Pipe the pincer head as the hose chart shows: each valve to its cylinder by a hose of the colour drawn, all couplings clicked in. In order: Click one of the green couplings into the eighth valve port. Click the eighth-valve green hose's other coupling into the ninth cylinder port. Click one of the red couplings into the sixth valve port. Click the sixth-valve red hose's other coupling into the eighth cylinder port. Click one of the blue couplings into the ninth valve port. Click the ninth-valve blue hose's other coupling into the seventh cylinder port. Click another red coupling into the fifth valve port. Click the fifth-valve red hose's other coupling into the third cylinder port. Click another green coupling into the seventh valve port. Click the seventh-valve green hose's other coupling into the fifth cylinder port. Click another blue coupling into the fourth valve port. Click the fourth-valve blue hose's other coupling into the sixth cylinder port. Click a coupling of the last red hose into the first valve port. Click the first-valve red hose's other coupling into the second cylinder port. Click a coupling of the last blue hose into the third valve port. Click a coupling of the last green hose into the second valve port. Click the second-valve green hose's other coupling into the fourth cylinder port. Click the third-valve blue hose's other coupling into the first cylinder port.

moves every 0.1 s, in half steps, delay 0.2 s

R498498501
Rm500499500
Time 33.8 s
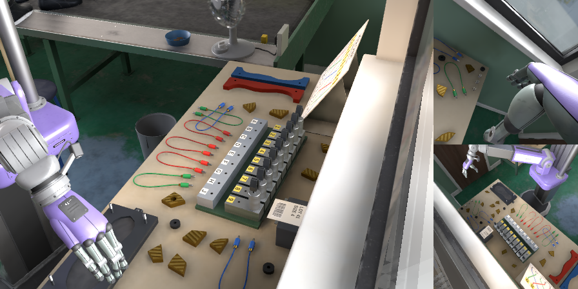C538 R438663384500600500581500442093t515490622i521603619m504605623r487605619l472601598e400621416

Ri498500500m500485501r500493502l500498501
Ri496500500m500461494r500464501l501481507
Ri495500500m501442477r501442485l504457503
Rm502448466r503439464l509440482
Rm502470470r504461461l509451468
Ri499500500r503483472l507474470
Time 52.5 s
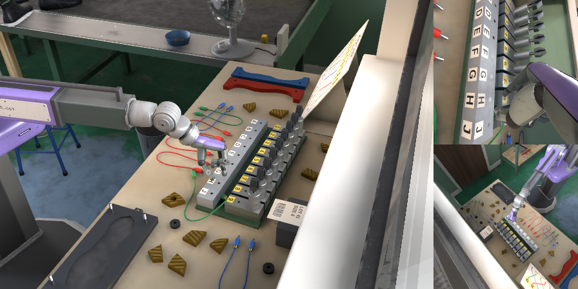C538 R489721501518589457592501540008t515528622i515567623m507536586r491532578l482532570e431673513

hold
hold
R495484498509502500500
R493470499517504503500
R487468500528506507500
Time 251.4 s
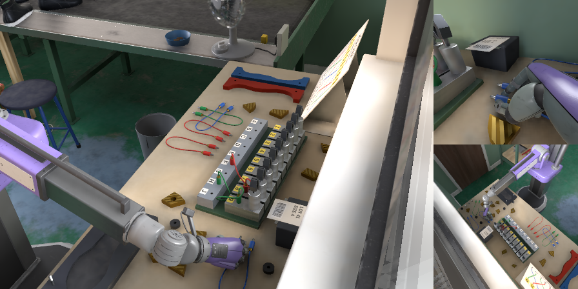C538 R501740450524572565596493473000t521539621i517562622m506534583r491531575l483531566e440703435

R497448505493496497500t498509496i501490497m501499496r500499496l501500496
R493440504487492495500t500505498i501495499m501499496r500499496l501500496
R493458504488492494500t501503499i501497500m500499496r500499496
R496480501495496497500i500497500m500499496r500499496
Rt501504499i500495499m500500497r500500496l500501500
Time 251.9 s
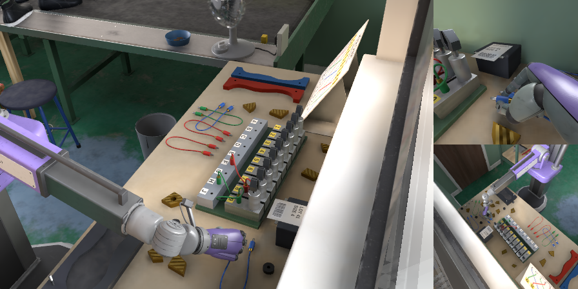C538 R500731451523576561597489477000t517538621i516563622m507532577r491529570l484530560e440693436

Rt501506499i500493499m500501498
Rt501507498
R495488503491494496500
R490468511475484489500t501508498
R486452518461474484500
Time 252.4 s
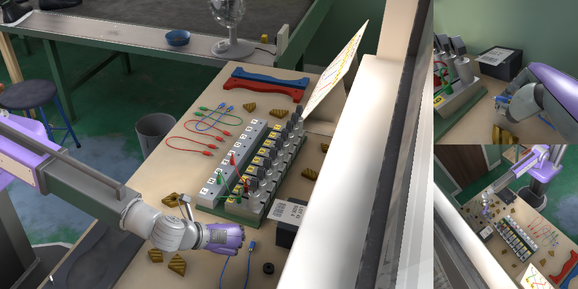C538 R500730451523576561597488478000t518538622i516562622m507533573r492529567l483531558e439692436

R483450523455470482500
R481458525454470480500
R478462530454470480500
R477468534452468480500
R475470541452468480500
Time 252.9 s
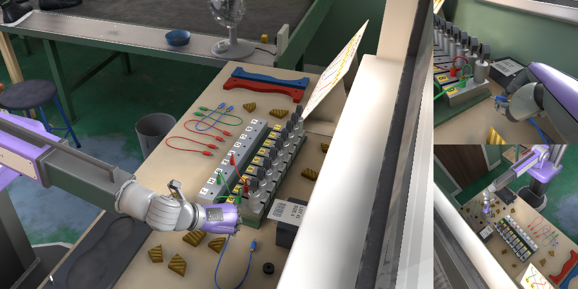C538 R496719456524591534595471511000t519538622i516562622m507533573r492529567l483531558e436681444

R473474543455470482500
R472476548455470482500
R471476554452470480500
R468480557452470480500
R467484561455468482500
